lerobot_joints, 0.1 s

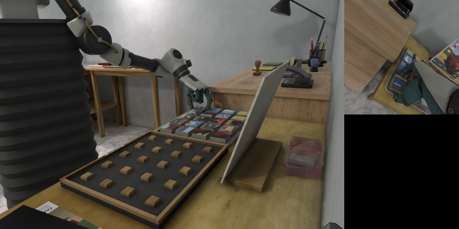R joints 22 2 50 -39 -62 84, 505 -342 27, 1 -2 -100, 36 -93 2, 49, tips 15 15 124, 24 78 125, 6 79 125, -10 40 66, -22 39 60. Torso joints 451. Base. Camera -139 -1047 292, 56 78 -29, 80 -59 -5
{"j1.pos": 21.9, "j2.pos": 1.6, "j3.pos": 49.7, "j4.pos": -38.9, "j5.pos": -61.9, "j6.pos": 84.4, "grip.pos": 51, "thumb_x.pos": 15.1, "thumb_y.pos": 14.7, "thumb_z.pos": 124.2, "index_x.pos": 23.6, "index_y.pos": 78.3, "index_z.pos": 125.2, "middle_x.pos": 6.0, "middle_y.pos": 78.8, "middle_z.pos": 125.0, "ring_x.pos": -10.1, "ring_y.pos": 39.7, "ring_z.pos": 66.3, "little_x.pos": -21.6, "little_y.pos": 38.9, "little_z.pos": 59.6, "t1.pos": 450.5, "forward.pos": 0.0, "left.pos": 0.0, "turn_left.pos": 0.0}

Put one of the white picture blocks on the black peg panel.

{"j1.pos": 21.9, "j2.pos": 1.6, "j3.pos": 49.5, "j4.pos": -39.1, "j5.pos": -61.8, "j6.pos": 84.5, "grip.pos": 40, "thumb_x.pos": 15.1, "thumb_y.pos": 20.7, "thumb_z.pos": 124.2, "index_x.pos": 23.6, "index_y.pos": 73.3, "index_z.pos": 125.2, "middle_x.pos": 6.0, "middle_y.pos": 73.8, "middle_z.pos": 125.0, "ring_x.pos": -10.1, "ring_y.pos": 39.8, "ring_z.pos": 65.9, "little_x.pos": -21.4, "little_y.pos": 38.9, "little_z.pos": 59.6, "t1.pos": 450.5, "forward.pos": 0.1, "left.pos": 0.3, "turn_left.pos": 0.0}
